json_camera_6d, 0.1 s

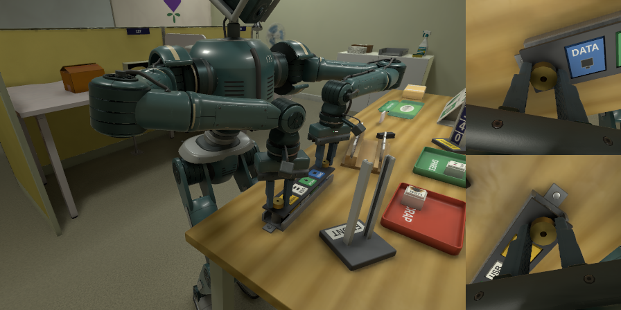R 105 108 616, 0 89 45, -99 7 -13, 28. L 275 21 791, 0 89 45, -94 15 -30, 28. Base. Camera 1266, 0 -89 -45
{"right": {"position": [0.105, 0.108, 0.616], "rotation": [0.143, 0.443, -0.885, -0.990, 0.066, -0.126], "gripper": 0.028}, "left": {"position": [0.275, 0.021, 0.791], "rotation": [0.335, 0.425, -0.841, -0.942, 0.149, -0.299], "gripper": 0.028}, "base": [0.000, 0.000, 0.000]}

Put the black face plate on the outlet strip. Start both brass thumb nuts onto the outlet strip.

{"right": {"position": [0.105, 0.110, 0.617], "rotation": [-0.293, 0.428, -0.855, -0.956, -0.130, 0.263], "gripper": 0.000}, "left": {"position": [0.275, 0.022, 0.791], "rotation": [-0.095, 0.449, -0.888, -0.995, -0.047, 0.083], "gripper": 0.000}, "base": [0.000, 0.000, 0.000]}
